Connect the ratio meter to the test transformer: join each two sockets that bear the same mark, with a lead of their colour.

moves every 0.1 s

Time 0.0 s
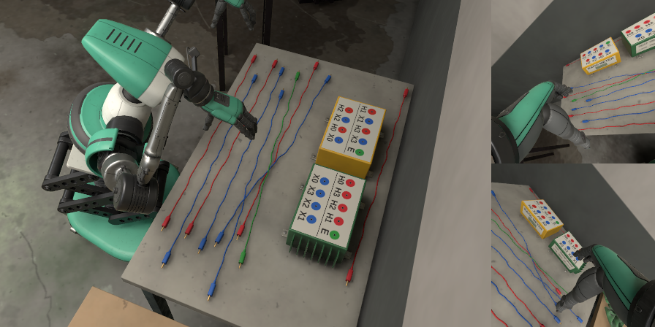C554 R494714432500600500600500496096t515488623i521606624m504606625r487607622l472604602e437733394 L495714535501600500400501505096t515512623i521394624m504394625r487393622l472396602e453725594

hold
Lm500502500
Li498500500m500519499r500511501l500502501
Li496500500m500544485r500542494l502524507
Li495500500m502555462r502563467l506554496
Lm502540457r503550448l507561468
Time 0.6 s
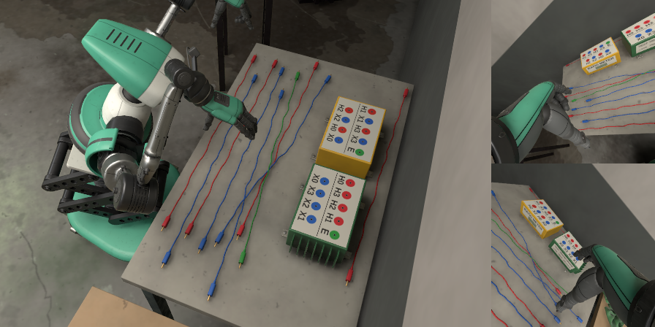C554 R495714432500600500600500496096t515488623i521606624m504606625r487607622l472604602e437733394 L495714535501600500400501505076t515512623i517395624m505448599r488450602l476438605e453725594

Li498500500m502517469l505538455
Ll501511465
Lm500501494l500500486
Lm500500496r500500495l501500495
Rm500498500 Ll501499497
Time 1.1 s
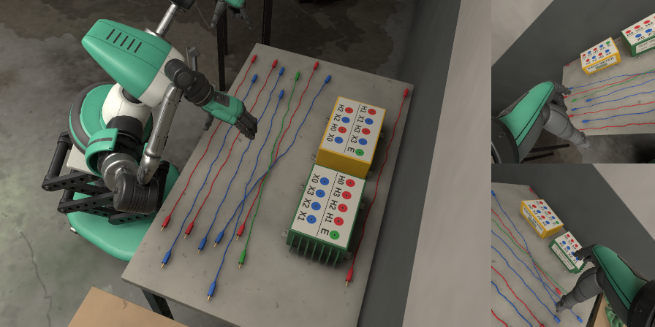C554 R495714432500600500600500496096t515488623i521606624m504606625r487607622l472604602e437733394 L495714535501600500400501505072t515512623i515394624m506456575r490460568l479462562e453725594

Ri498500500m500481499r500489501l500498501 Ll500499497
Ri496500500m500456485r500458494l502476507 Ll500499499
Ri495500500m502445462r502437467l506446496
Rm502460456r503450448l507439468
Ri498500500l505462455
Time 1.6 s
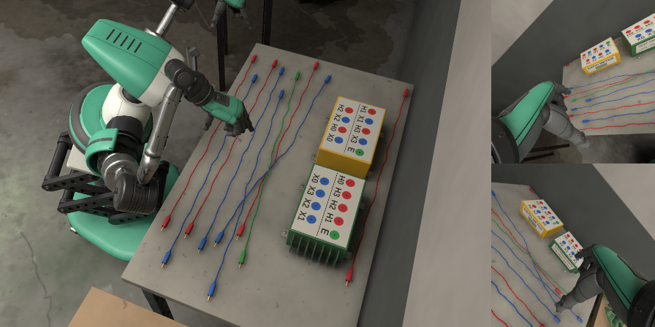C554 R494714432500600500600500496072t515488623i516604624m506545585r490540580l478541586e437733394 L495714535501600500400501505072t515512623i515394624m506456575r490460566l479461560e453725594

Rl501489465
Rm500499494l500500486
Ri500499500m500500495r500501495l500501494
Rt500506501i500494501 L502502504501501500500t500494502i500505502
Rt500511501i500489501 L506505511502502499500t500489502i500511502
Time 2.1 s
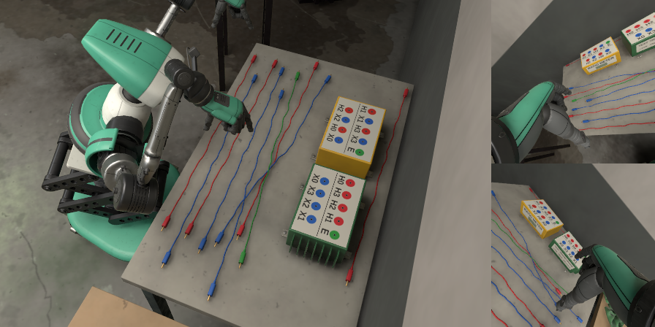C554 R495715432500600500600500496066t515491624i516601625m506544574r490540567l478539560e437733394 L496714536501600501400501506068t515509624i515397625m506456575r490460566l479461560e453725594

R501501500t500512501i500486501r500500499 L512511521506504497500t500489501i500511501
Rt500513500i500486500 L517517530510507495500t500489500i500512500
R501500499t500513500i500487500 L521521536513509494500t500491499i500510499
R500500499t500513500i500487500 L523522539514510493500t500490500i500512500
R500501499t500513500i500488500 L523522540515510493500t500488500i500512500e490522526
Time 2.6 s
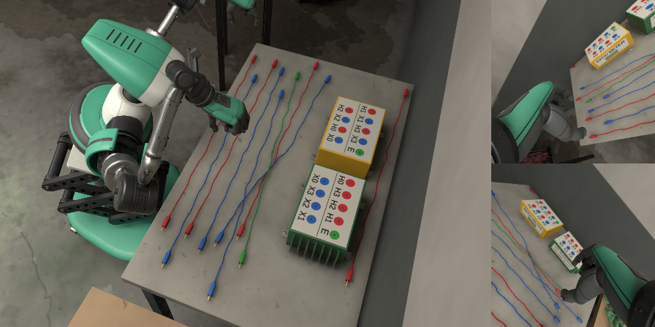C554 R495715432500600500600500496038t515510624i516581625m506544574r490540566l478539560e437733394 L506723551511598518402507519043t515494624i516415625m506456575r490460566l479461560e453735605

Rt500511500i500488500 L523523541515511493500t500488500i500512500
R500500499t500509500i500488500 L523523541515511493500t500490500i500512500
R501500500t500509500i500494500 L523524541515511492500t500491500i500512500
R501501500t500509500i499495500 L523523541515511492500t500491500i500504500e489530521
R501501499t500504499i500494499l500500499 L523523541515510493500t500490500i500505500
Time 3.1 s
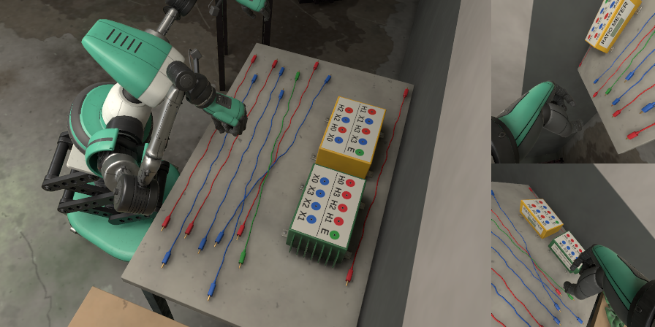C554 R496716432500600500600500496014t515526624i515566625m506543574r490540566l478539560e437734393 L521736576531586541410512542017t515476625i516432625m506456575r490460566l479461560e447749618

Rt502517495i503478494m500500498r500500497l501501498 L523524541515510493500t500496499i500507499m500500499l500500499
Rt500502500i500499500m501500500r499500500l501500500 L523524541515511493500t502482494i503523493m500500497r500500498l500500498
R500500500t501510498i501493498m500500499r500500499l500500499 L522523540514511493500t500498499i500502499m501500500r500499500l500500499
R501501500t499494502i498511503m500500501r500500501l500500501 L521522538514510493500t501488497i501508497m500500499r500499498l500500499
R501501499 L518519532511508494500t499507503i498488504m500500502r500500501l500500501
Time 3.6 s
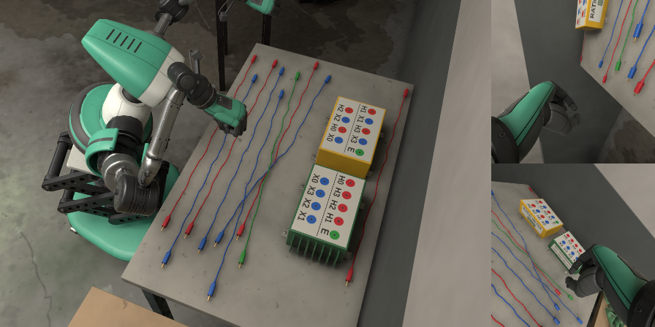C554 R496716431500600500600500496003t516534623i516559624m506543573r490540565l479539559e437734393 L533747597549568555421509561000t516463622i517445622m506456573r490459565l479461558e437762626

Rm500500501r500500501 L513514524507505496500t500500501i500499501m499500500r499500500
R500500499 L507507514503502498500t499507502i499491502m500500501r500500501
L503502505t499504501i499495501
hold
hold
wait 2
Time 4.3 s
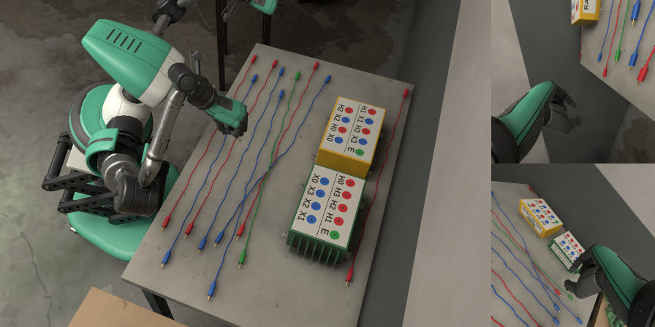C554 R496716431500600500600500496010t515529624i515564626m506544574r490540566l479539560e437734393 L536750602553564556423508563010t515471624i515436626m506456574r490460566l479461559e433765627

L499499500
hold
L499499500
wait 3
R500500501
R500501502501499500500
R500502503502498500500
R501503504504496501500
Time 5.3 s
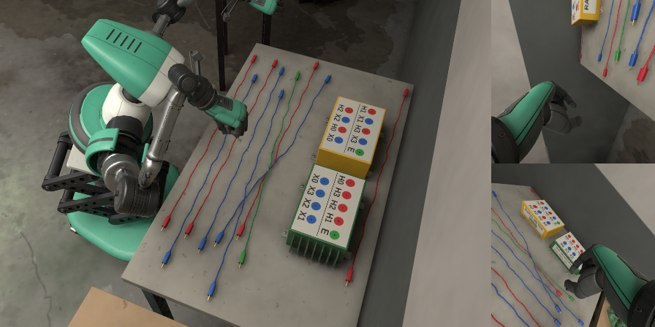C554 R496717432500600502600500498010t515529624i515564626m506544574r490540566l479539560e437735393 L536750602552564556423508563010t515471624i515436626m506456574r490460566l479461559e433765627

R501503507505495501500e498501498
R501504509506494501500e495501497
R500504510508494501500e495502496
R501505512509493502500e496505495
R500505514511492502500e497504495
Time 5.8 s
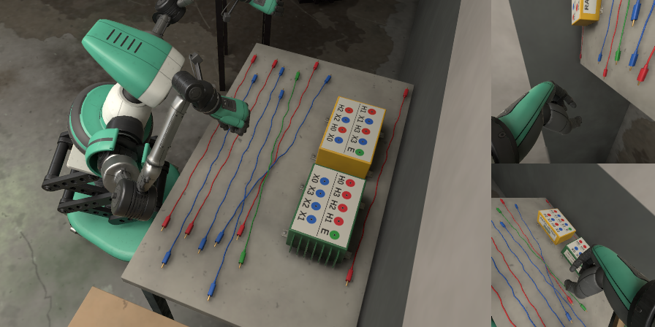C554 R497719438496599515599502510010t515529624i515564626m506544574r490540566l479539560e436736391 L536750602553564556423508563010t515471624i515436626m506456574r490460566l479461559e433765627

R499505516513491502500e496506494
R498503516515491502500e494507493
R498501517517491503500e495507494
R497499519519491504500e495506494
R496496519522491504500e494509492
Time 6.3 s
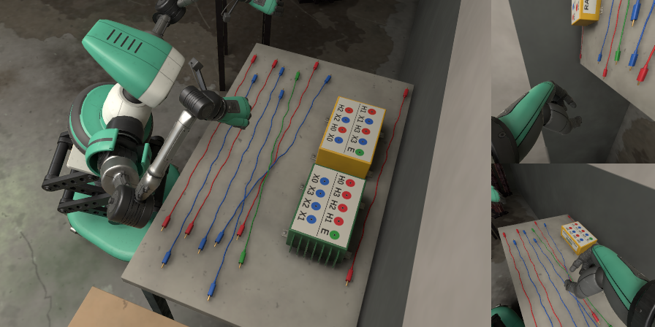C554 R496720449486590542596502527010t515529624i515564626m506544574r490540566l479539560e433739388 L536750602553564556423508563010t515471624i515436626m506456574r490460566l479461559e433765627

R494492518524492504500e493510491
R494489516526492505500e493512491
R495484513529493506500e493511492
R496479510531495508500e492512492
R498474504534496509500e491512491
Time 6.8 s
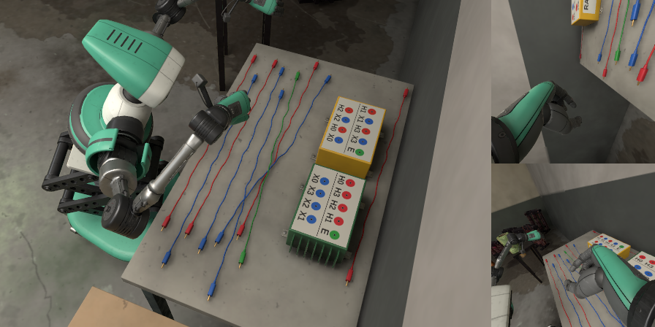C554 R492711457471556577592495538010t515529624i515564626m506544574r490540566l479539560e430744384 L536750602552564556423508563010t515471624i515436626m506456574r490460566l479461559e433765627

R500470498536497509500e491513491
R504467490537499511500e490514491
R510466480539501513500e491515492
R516465470541503515500e490514492 L500499500
R521468459542505518500e490516492
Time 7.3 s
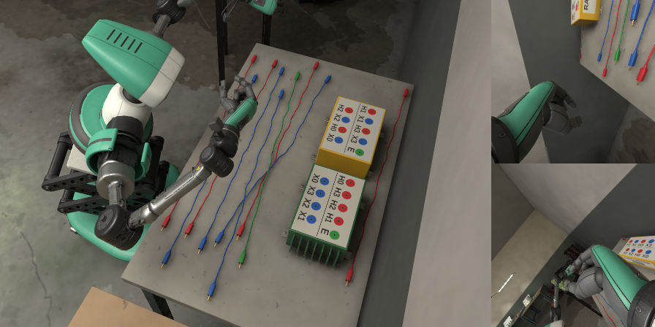C554 R496692451466494594594490533010t515529624i515564626m506544574r490540566l479539560e425751380 L536750602552564556423508563010t515471624i515436626m506456574r490460566l479461559e433765627

R527473448543506520500e489517492
R534482438544507522500e490517493
R542493430544509525500e489516494
R546505432543511528500e489515495
R544513445538512528500e493513496
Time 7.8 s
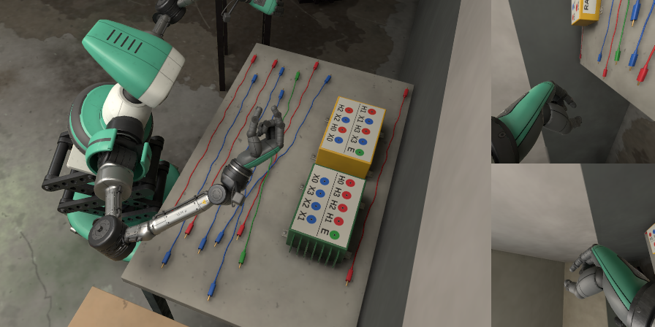C554 R516682417498421561598511518010t515529624i515564626m506544574r490540566l479539560e419759376 L536750602552564556423508563010t515471624i515436626m506456574r490460566l479461559e433765627

R537516465529513527500e497510497
R531517483521513526500
R525519492517512525500
R520524496515512525500e503500500
R515529497516511526500e504502500
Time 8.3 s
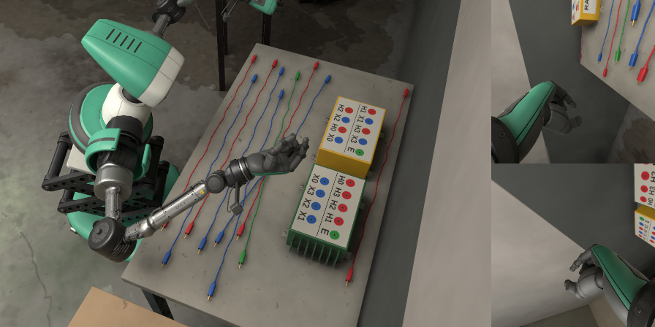C554 R535694404552416518584553508010t515529624i515564626m506544574r490540566l479539560e419762376 L536750602552564556423508563010t515471624i515436626m506456574r490460566l479461559e433765627

R512536496518510528500e503502500
R506539495520510528500e504499501
R501544495524510529500e505499501
R496548492533511529500e506499501
R494547488543512526500
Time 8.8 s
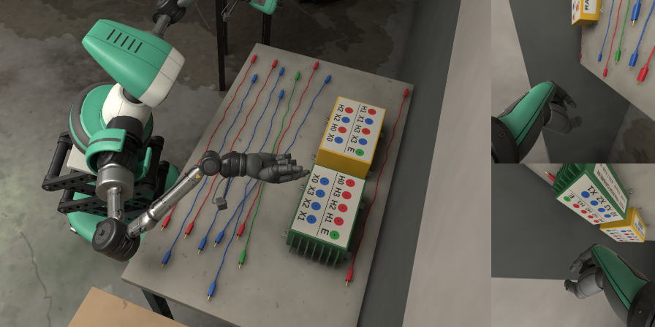C554 R538719399585455473551580530010t515529624i515564626m506544574r490540566l479539560e421762376 L536750602553564556423508563010t515471624i515436626m506456574r490460566l479461559e433765627

R495540487548513520500
R497532488548513514500
R498527490548514510500
R498523492547515508500
R497520495545516508500
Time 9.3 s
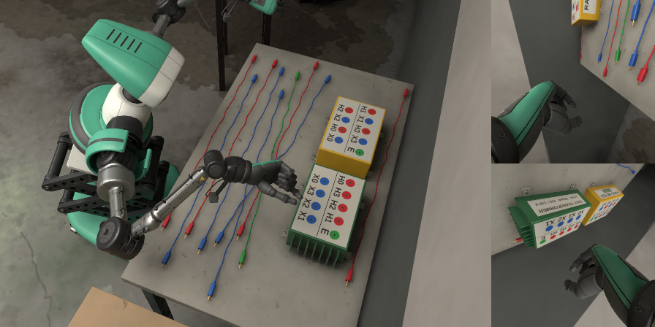C554 R536737393578516439550542575010t515529624i515564626m506544574r490540566l479539560e424762377 L536750602552564556423508563010t515471624i515436626m506456574r490460566l479461559e433765627

R496519499543516508500e503495502
R496518501542517508500e501496501
R495515503540518508500e502497501
R495513505539518508500e503499501
R496511506537517508500e503499501
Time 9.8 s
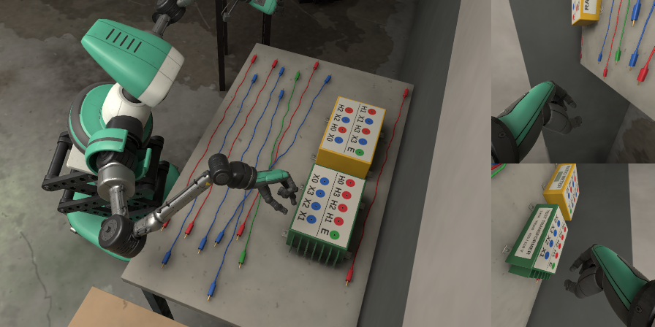C554 R533747394553569451572494570010t515529624i515564626m506544574r490540566l479539560e426760377 L536750602553564556423508563010t515471624i515436626m506456574r490460566l479461559e433765627

R496510507535517509500e505497502
R496507507533517509500
R495504508532517509500
R496503508530516509500
R497502507528516509500
